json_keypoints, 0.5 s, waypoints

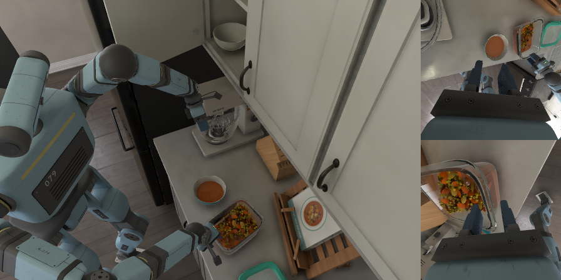R 644 27 104, 25 35 -90, -52 -74 -43, 38. L 496 396 335, 35 -17 -92, 43 -85 32, 33. Camera 820 -458 1313, -21 61 -76, 96 29 -3
{"right": {"points": [613.5, -14.8, 212.6, 658.4, 48.8, 116.8, 628.7, 6.2, 91.9]}, "left": {"points": [453.8, 416.9, 445.5, 507.4, 373.7, 343.7, 484.8, 418.6, 326.6]}}

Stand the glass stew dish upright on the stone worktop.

{"right": {"points": [598.7, -35.9, 267.1, 643.4, 27.7, 171.2, 613.7, -14.9, 146.4]}, "left": {"points": [453.8, 416.7, 445.8, 507.4, 373.6, 344.0, 484.8, 418.5, 326.9]}}
